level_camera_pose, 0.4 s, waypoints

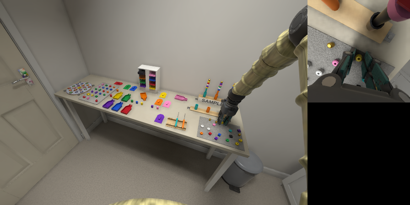R 486 629 588, 0 100 0, 98 0 -21, 28. Camera 1456, 0 62 79, 100 0 0
R621657397500600500598500479028

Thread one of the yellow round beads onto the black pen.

R621658397500600500598500479000
